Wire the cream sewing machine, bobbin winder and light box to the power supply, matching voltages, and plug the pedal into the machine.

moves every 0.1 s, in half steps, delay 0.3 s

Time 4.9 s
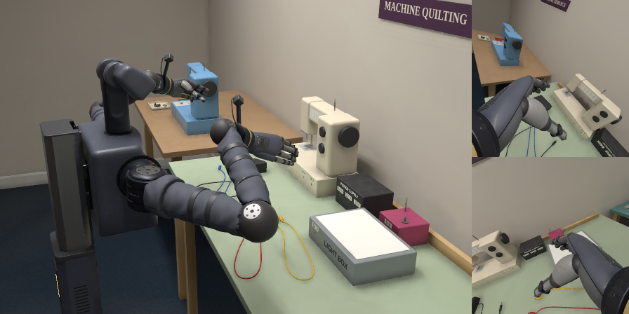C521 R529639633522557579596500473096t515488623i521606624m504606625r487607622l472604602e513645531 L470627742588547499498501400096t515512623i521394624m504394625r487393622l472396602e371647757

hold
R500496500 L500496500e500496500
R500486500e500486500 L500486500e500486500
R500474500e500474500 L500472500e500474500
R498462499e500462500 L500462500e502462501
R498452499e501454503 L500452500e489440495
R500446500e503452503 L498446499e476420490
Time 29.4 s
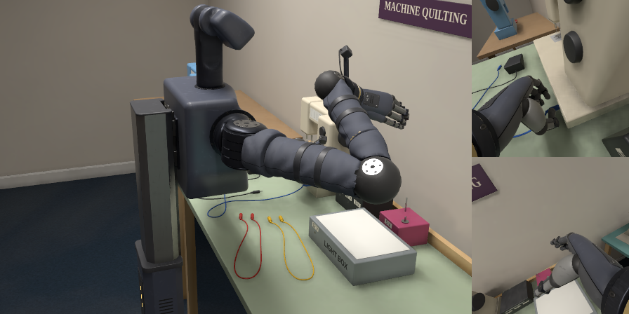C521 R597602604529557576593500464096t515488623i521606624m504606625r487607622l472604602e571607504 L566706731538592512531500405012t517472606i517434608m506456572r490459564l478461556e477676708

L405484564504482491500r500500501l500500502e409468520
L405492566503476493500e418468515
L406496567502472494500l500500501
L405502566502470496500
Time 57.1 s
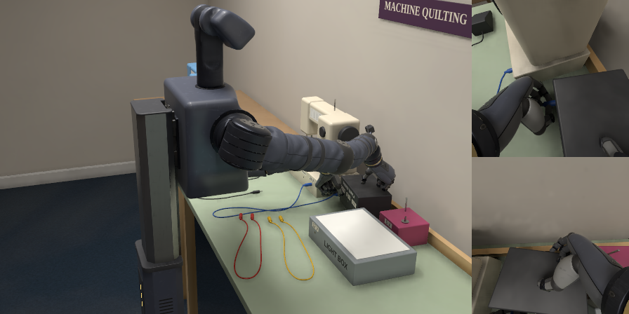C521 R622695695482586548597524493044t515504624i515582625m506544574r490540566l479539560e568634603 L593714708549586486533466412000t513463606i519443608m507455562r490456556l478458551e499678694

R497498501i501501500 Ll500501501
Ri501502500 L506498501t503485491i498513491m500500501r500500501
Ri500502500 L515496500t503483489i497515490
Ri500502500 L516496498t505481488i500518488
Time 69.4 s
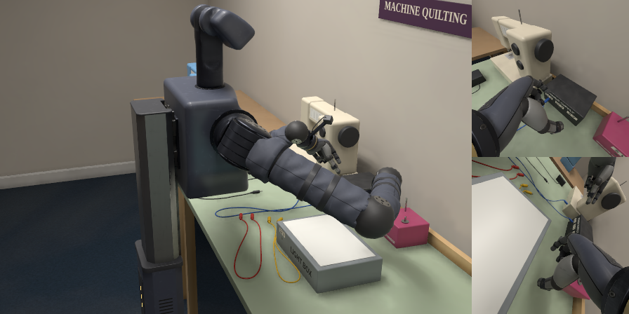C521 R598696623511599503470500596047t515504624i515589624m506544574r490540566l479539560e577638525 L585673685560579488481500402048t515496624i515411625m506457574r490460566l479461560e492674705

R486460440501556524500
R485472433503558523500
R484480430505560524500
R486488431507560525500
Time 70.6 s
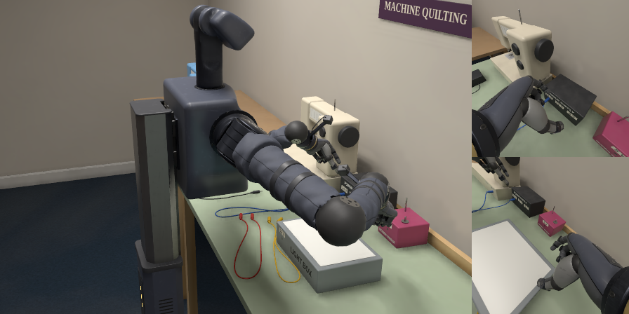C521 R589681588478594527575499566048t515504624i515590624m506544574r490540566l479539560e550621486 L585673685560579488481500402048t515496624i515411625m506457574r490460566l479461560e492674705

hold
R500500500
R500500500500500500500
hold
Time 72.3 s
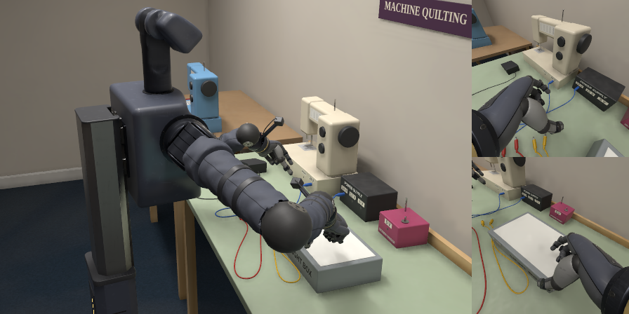C521 R554686583475591534580500560048t515504624i515590624m506544574r490540566l479539560e525620479 L541673683561579494491500400048t515496624i515411625m506457574r490460566l479461560e450674694

B430498527
B430498527
B432498527
B435498525
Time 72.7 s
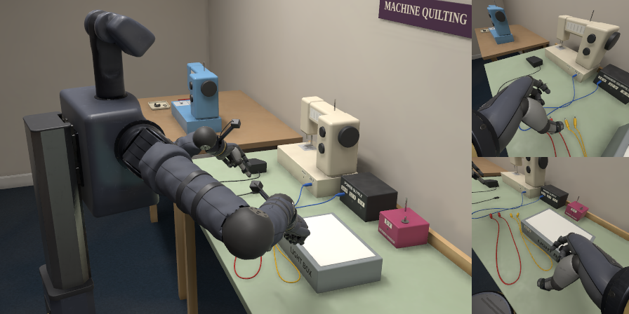C521 R527686580472591532574500567048t515504624i515590624m506544574r490540566l479539560e508620473 L505673678562579500500500400048t515496624i515411625m506457574r490460566l479461560e414674681

B438499524
B442499522
L502500501 B447499521
B453499519
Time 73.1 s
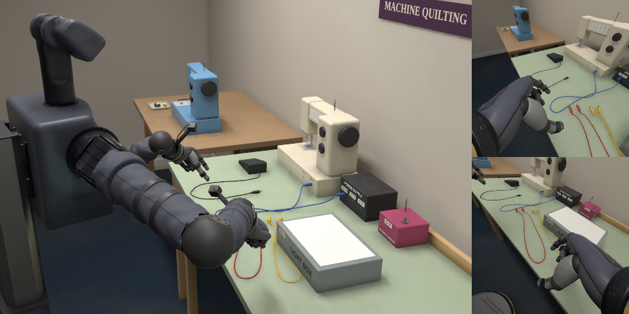C521 R501686574470591529569500573048t515504624i515590624m506544574r490540566l479539560e490620466 L471673669561579505508500400048t515496624i515411625m506457574r490460566l479461560e380674666

R503500499 L504502502 B460499516
B468499513
R504502502 B475500509
B483500505
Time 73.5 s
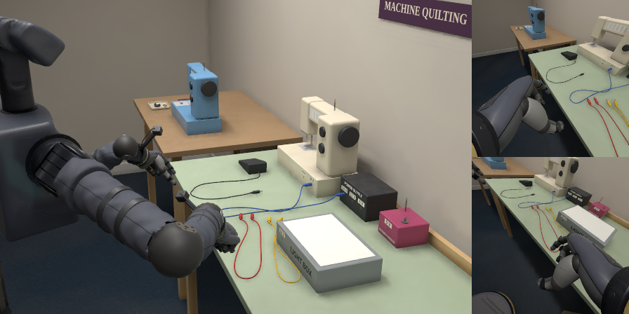C521 R482686567468591527564499577048t515504624i515590624m506544574r490540566l479539560e477620459 L446673661561579509514500401048t515496624i515411625m506457574r490460566l479461560e354674651

B491500504
B500500505
B509500511
B520500522
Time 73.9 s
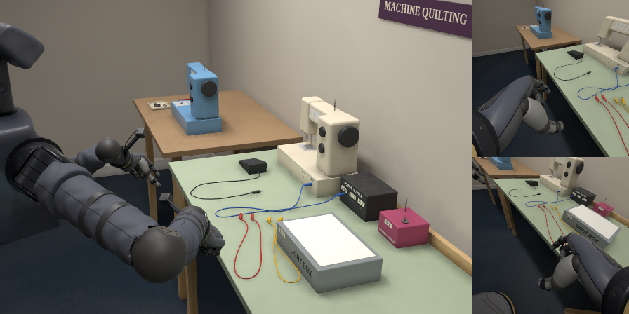C521 R474686564467591527562499578048t515504624i515590624m506544574r490540566l479539560e470620455 L436673657561579510516500401048t515496624i515411625m506457574r490460566l479461560e342674644

L502502505 B531501533
B541501543
R503502508 L501504507 B548502550
R501502507 B555503557
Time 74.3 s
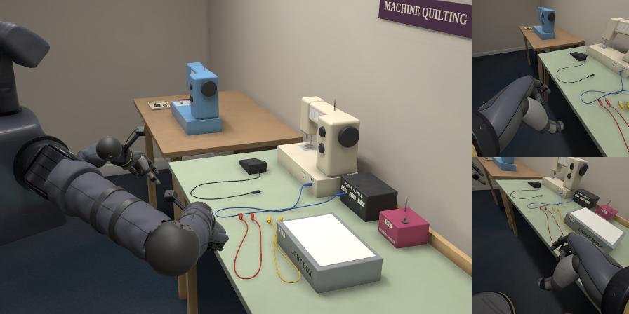C521 R478686575466591525558499582048t515504624i515590624m506544574r490540566l479539560e481620466 L434673666560579514522500402048t515496624i515411625m506457574r490460566l479461560e342674647

L498502504 B561503562
B565504564
B566504568
B567504568
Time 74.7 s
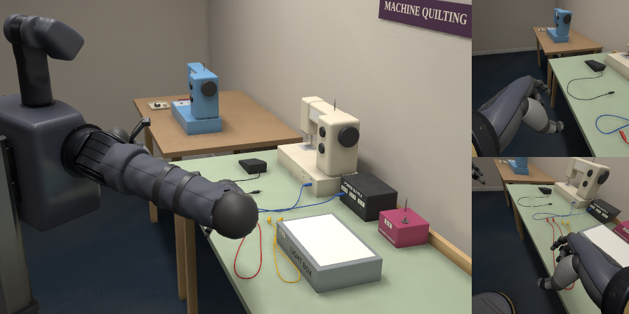C521 R487686606462591520545499589048t515504624i515590624m506544574r490540566l479539560e501620493 L430673689557579522536500407048t515496624i515411625m506457574r490460566l479461560e341674656

B566504566
B563504564
B558504558
B552503550
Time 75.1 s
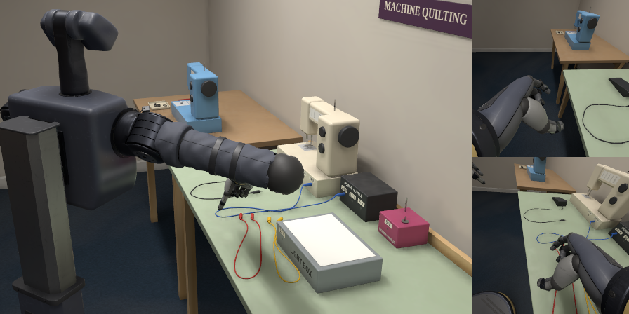C521 R492686657459591510524500597048t515504624i515590624m506544574r490540566l479539560e533620556 L418673726551579534556500417048t515496624i515411625m506457574r490460566l479461560e337674674

B544502542
B535502534
L501496494 B525502526
B515501514
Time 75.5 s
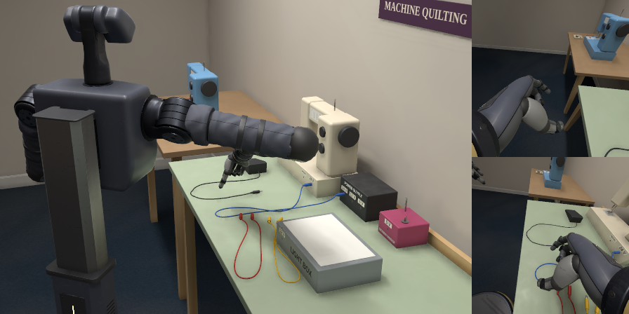C521 R488687690458591504509500600048t515504624i515590624m506544574r490540566l479539560e543620591 L405673747545579541567500426048t515496624i515411625m506457574r490460566l479461560e334674682

R501498492 L502496494
R501498492
hold
hold
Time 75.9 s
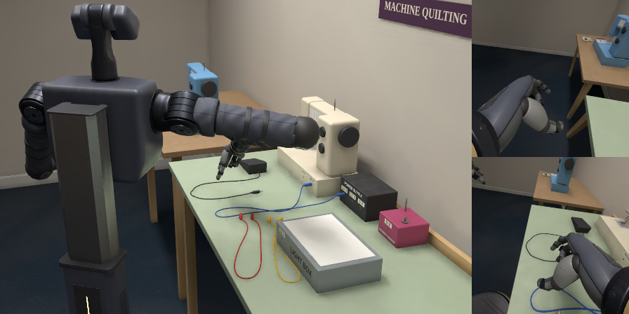C521 R485687705458591501503500600048t515504624i515590624m506544574r490540566l479539560e547620614 L398674756543579544572500431048t515496624i515411625m506457574r490460566l479461560e331674688

hold
L498502504
hold
hold
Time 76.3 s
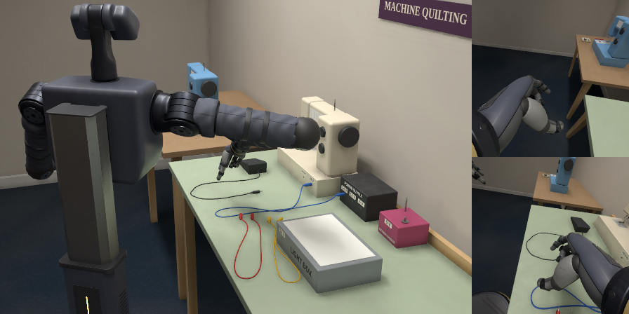C521 R485686703458591502503500600048t515504624i515590624m506544574r490540566l479539560e547620613 L399673755543579544572500431048t515496624i515411625m506457574r490460566l479461560e332674688

R501498498
hold
R499500502
Re497512497
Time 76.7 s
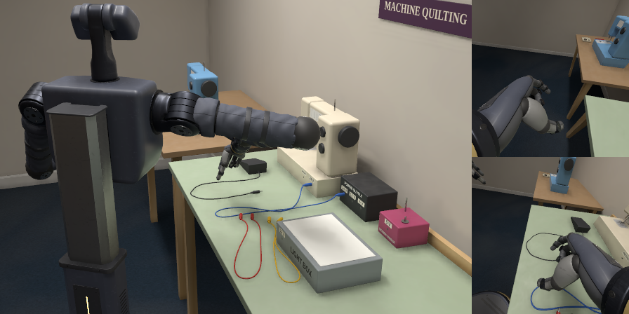C521 R485686704458591502503500600048t515504624i515590624m506544574r490540566l479539560e547620614 L399673755543579544572500431048t515496624i515411625m506457574r490460566l479461560e331674688

Re496518494
Re496520490
Re496520490
Re494524489
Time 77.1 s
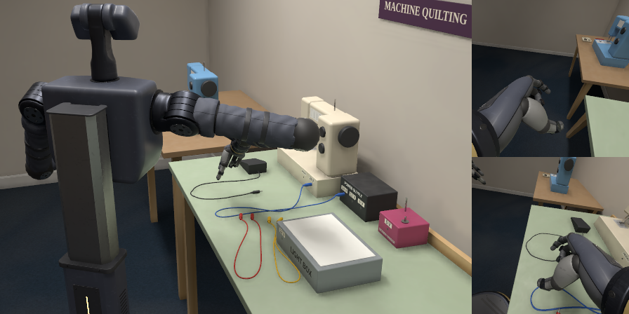C521 R485686704458591501503500600048t515504624i515590624m506544574r490540566l479539560e547621613 L398673755543579544572500431048t515496624i515411625m506457574r490460566l479461560e331674688

Re492530488
Re490532487
Re488536486
Re487540486
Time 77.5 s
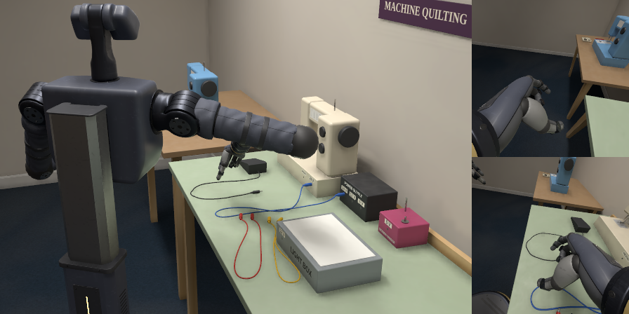C521 R485686704458591501503500600048t515504624i515590624m506544574r490540566l479539560e546626611 L398673755543579544572500431048t515496624i515411625m506457574r490460566l479461560e331674688

Re483546484
Re477554484
Re470560483
Re463566484
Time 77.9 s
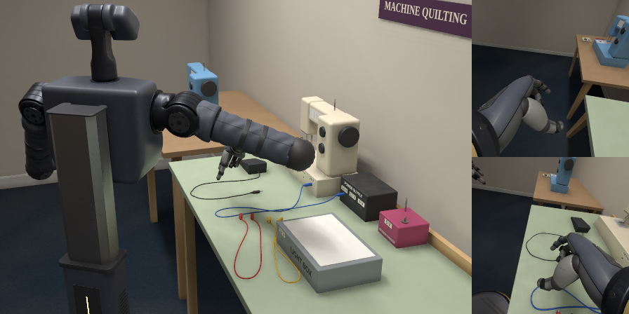C521 R485686704458591502503500600048t515504624i515590624m506544574r490540566l479539560e543634608 L398673755543579544572500431048t515496624i515411625m506457574r490460566l479461560e331674688

Re458572486
Re450576490
Re443576495
Re437576499
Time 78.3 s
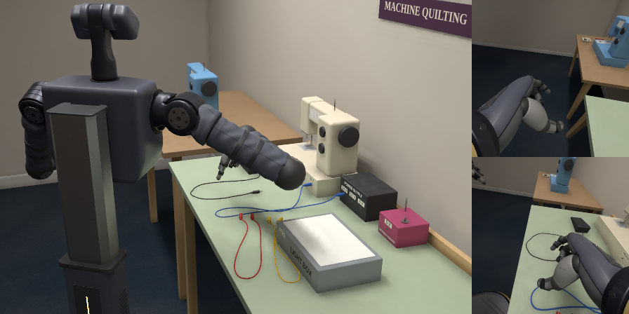C521 R485686704458591502503500600048t515504624i515590624m506544574r490540566l479539560e537646605 L399673755543579544572500431048t515496624i515411625m506457574r490460566l479461560e331674688

Re431574503
Re431566510
R500500500e455542509
Re483514504
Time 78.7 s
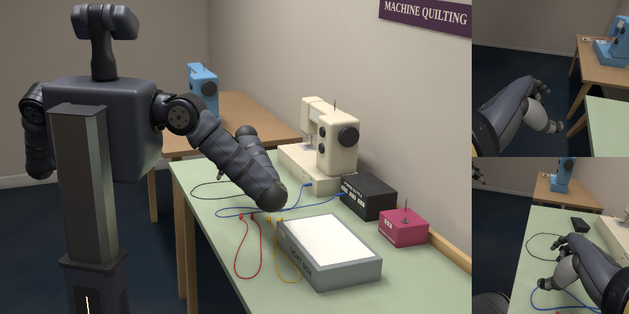C521 R485686704457591502503500600048t515504624i515590624m506544574r490540566l479539560e525663603 L398673755543579544572500431048t515496624i515411625m506457574r490460566l479461560e331674688

hold
hold
hold
R508508497500508500500t500502498i499496495
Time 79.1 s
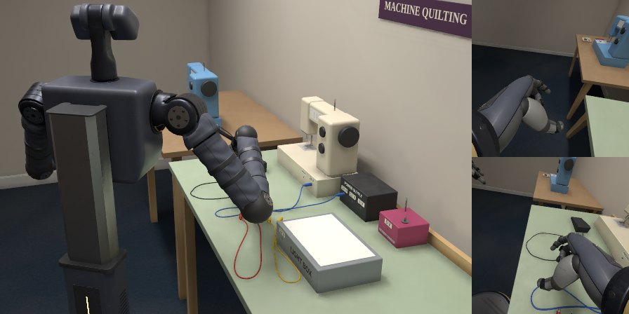C521 R485686704458591502503500600048t515504624i515590624m506544574r490540566l479539560e515672605 L398673755543579544572500431048t515496624i515411625m506457574r490460566l479461560e331674688

R518518493502518501500t501507492i500490486
R532530485506530502500t501511483i501489484
R544538478507540503500t501509485i502490489
R557542468511550505500t500509490i501490496
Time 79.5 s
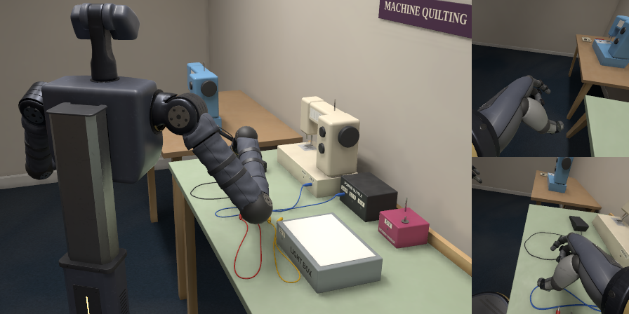C521 R486688703458591504507499600045t515505623i515586622m506544574r490540566l479539560e514672604 L398673755543579544572500431048t515496624i515411625m506457574r490460566l479461560e331674688

R567540461515556506500t501510496i501490499
R570536454517558507500t501510499i501494500
R571532450517558507500
R570526447516560504500t500502499i501495498m500500499r500500499l500500499
